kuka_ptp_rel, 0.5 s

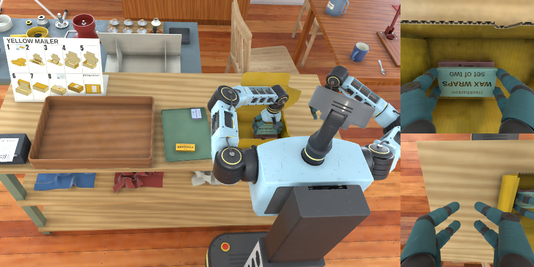R joints 65 53 -59 107 -103 105 139, 464 -242 167, 0 -3 -100, 0 100 -3, 24, tips 19 -20 131, 19 20 131, -19 20 131, -19 -20 131. L joints 89 3 -111 73 -84 70 158, 478 -33 47, 0 0 -100, 1 100 0, 94, tips 19 54 132, 19 -55 132, -19 -55 132, -19 54 132. Torso joints 698. Base. Camera -476 421 1275, 60 -9 -79, -7 -100 7

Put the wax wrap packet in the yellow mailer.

R: PTP_REL {A1 0.01, A2 -0.02, A3 -0.01, A4 -0.05, A5 -0.01, A6 0.00, A7 -0.02}
R: GRIP(24.1)
L: PTP_REL {A1 -0.90, A2 -0.38, A3 -0.43, A4 -0.90, A5 -0.40, A6 -0.64, A7 -0.29}
L: GRIP(100.8)
L: SET_thumb({thumb_x 0.0, thumb_y 27.8, thumb_z -1.2})
L: SET_index({index_x 0.0, index_y -41.6, index_z 0.3})
L: SET_middle({middle_x 0.0, middle_y -42.7, middle_z 0.9})
L: SET_ring({ring_x 0.0, ring_y 41.1, ring_z 0.5})
